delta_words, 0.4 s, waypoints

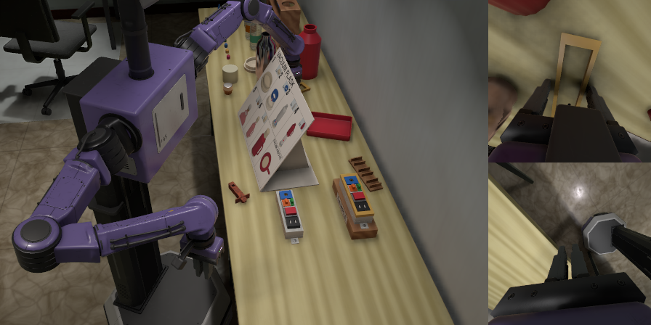R -101 1043 754, 0 100 -1, -94 0 35, 13. L 190 1170 1765, 0 100 0, 51 0 -86, 72. Base. Camera 1185, 0 67 75, 100 0 0

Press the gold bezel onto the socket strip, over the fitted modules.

R up 1 tipaway 1 ccw 1 L right 0 tipaway 0 close 40
